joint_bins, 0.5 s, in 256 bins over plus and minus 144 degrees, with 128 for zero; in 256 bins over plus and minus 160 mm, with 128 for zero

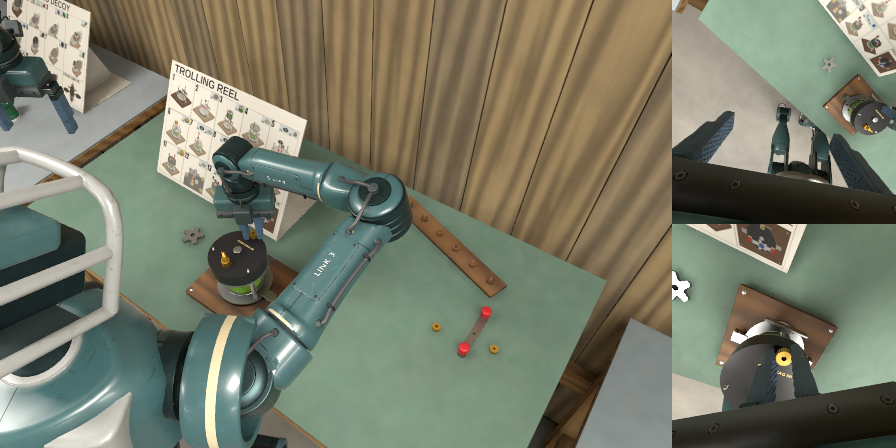R joints 107 35 -107 105 -78 80 59, 442 -131 146, 0 0 -100, 13 -99 0, 17. L joints 147 33 -122 81 -46 102 -140, 438 208 414, -1 0 -100, 0 -100 0, 110. Torso joints 372. Base. Camera -223 -403 990, 64 9 -77, 11 -99 -3

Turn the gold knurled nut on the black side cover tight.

130 127 125 128 129 126 181 26 128 128 128 128 128 128 128 255 129 128 128 128
